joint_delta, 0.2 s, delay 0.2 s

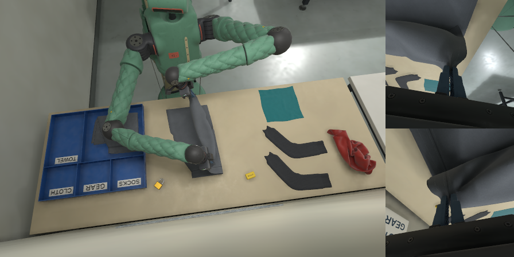R joints 82 34 -69 90 -87 84 -24, 877 -65 150, 8 40 -91, -98 20 1, 6. L joints 121 18 -97 122 116 -101 -2, 502 -37 241, 8 39 -92, -98 20 0, 4. Torso joints 514. Base. Camera 1088 -213 1237, -36 10 -93, 33 94 -2

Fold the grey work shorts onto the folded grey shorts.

R501501501501501501501501 L500502500501500500500496 B500500500
